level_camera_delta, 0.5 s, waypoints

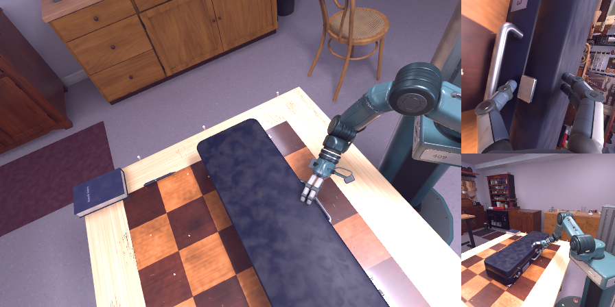R 92 823 383, -49 56 -67, -33 -83 -45, 66, tips 0 -40 122, 10 41 123, -10 41 123. Camera 1694, -15 81 57, 98 18 0

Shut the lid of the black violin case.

R520448508522500483518t500490500i500509501m500508500
